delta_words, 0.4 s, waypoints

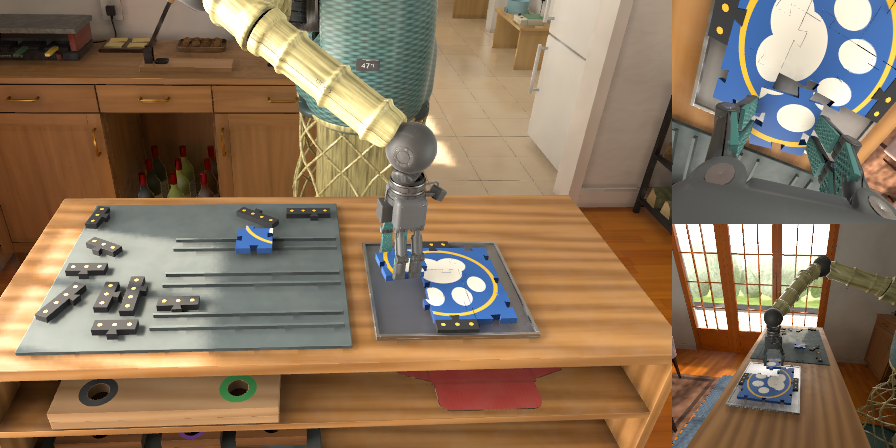R 137 655 919, 0 100 1, 21 1 -98, 73. Base. Camera 725, 1 53 85, 100 -2 0

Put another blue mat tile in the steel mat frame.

R right 14 down 22 near 2 cw 9 close 2 B500500500
